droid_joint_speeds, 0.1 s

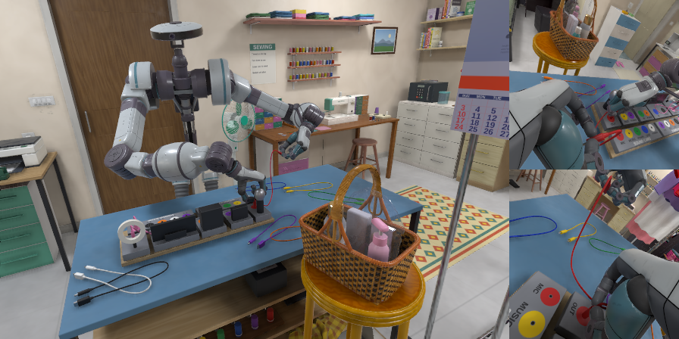R joints 72 8 -65 81 80 -68 -48, 629 251 68, 2 10 -99, -26 96 9, 0, tips 24 47 133, 27 68 136, 9 56 79. L joints -15 57 34 120 99 -60 32, 476 403 193, -7 -80 -60, -97 -9 22, 0, tips 24 -44 133, 27 -68 136, 9 -56 79. Torso joints 518. Base. Camera 1617 83 576, -92 16 -35, 19 98 -4

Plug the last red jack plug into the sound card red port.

[0.02, 0.00, 0.01, 0.02, 0.00, -0.02, 0.03, 1.00, 0.000, 0.000, 0.000, 0.000, 0.000, 0.000, 0.000, 0.000, 0.000, 0.00, 0.00, 0.00, 0.00, 0.00, 0.00, 0.00, 1.00, 0.000, 0.000, 0.000, 0.000, 0.000, 0.000, 0.000, 0.000, 0.000, 0.001, 0.000, 0.000, 0.00]
